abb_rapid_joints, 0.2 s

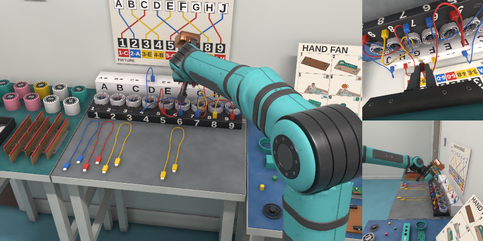R joints 9 7 100 -36 36 51, 840 -196 949, 57 -44 -69, 61 80 0, 13. Base. Camera -111 387 1607, 70 -39 -59, -49 -87 0
MoveAbsJ [8.6,7.0,100.0,-36.2,36.0,51.4], vmax, fine, tool0;
g_MoveTo 12.9;
Set_base [0.0,0.0,0.0];

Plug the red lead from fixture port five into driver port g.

MoveAbsJ [10.5,9.4,101.8,-58.4,26.6,70.6], vmax, fine, tool0;
g_MoveTo 0.0;
Set_base [-0.1,0.0,0.0];
